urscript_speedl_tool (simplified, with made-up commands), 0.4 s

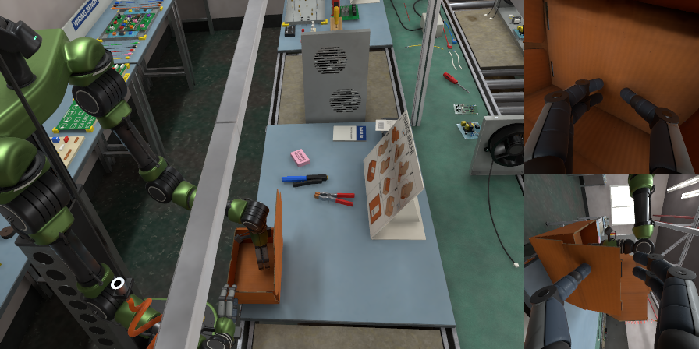R -222 1200 738, 13 -1 99, -4 -100 0, 60, tips 0 -39 145, 12 38 147, -12 38 146. L -138 1315 933, 4 93 -37, -9 37 93, 24, tips 0 21 145, 12 -20 147, -12 -20 147. Base. Camera 1342, -8 69 72, 99 11 0

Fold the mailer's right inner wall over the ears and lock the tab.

right: speedl(in_tool([0.000, -0.011, 0.079, -0.14, 0.05, -0.05]), a=5)
right: rq_move(135)
right: set_thumb([0.000, 0.001, 0.002])
right: set_index([0.000, 0.000, 0.000])
right: set_middle([0.000, 0.000, 0.000])
left: speedl(in_tool([-0.001, 0.000, 0.001, 0.00, 0.00, 0.00]), a=5)
left: rq_move(166)
left: set_thumb([0.000, 0.000, 0.000])
left: set_index([0.000, 0.000, 0.000])
left: set_middle([0.000, 0.000, 0.000])
set_base([0.000, 0.000, 0.000])
